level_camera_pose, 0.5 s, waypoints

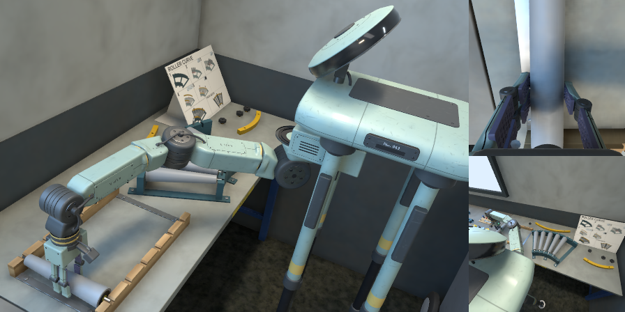R -290 849 698, 0 100 0, 41 0 91, 43. Base. Camera 1668, 7 53 85, 99 -14 0
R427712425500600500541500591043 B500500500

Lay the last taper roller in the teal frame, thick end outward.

R428693426500600500543500590032
